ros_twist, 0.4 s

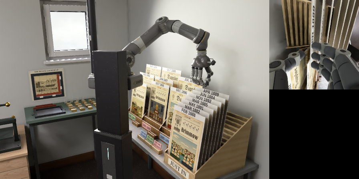R 167 -502 515, 8 -4 -100, -85 52 -9, 18, tips 0 -39 176, 30 2 172, 0 2 173, -30 2 173. Base. Camera -1248 -909 820, 82 52 -23, 53 -85 -3

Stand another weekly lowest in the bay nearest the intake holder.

twist: {linear: {x: -0.077, y: -0.125, z: -0.032}, angular: {x: 0.01, y: 0.01, z: 0.01}}
gripper: {position: 0.017}
thumb: {thumb_x: 0.000, thumb_y: 0.000, thumb_z: 0.000}
index: {index_x: 0.000, index_y: 0.000, index_z: 0.000}
middle: {middle_x: 0.000, middle_y: 0.000, middle_z: 0.000}
ring: {ring_x: 0.000, ring_y: 0.000, ring_z: 0.000}
cmd_vel: {linear: {x: 0.000, y: 0.000}, angular: {z: 0.000}}
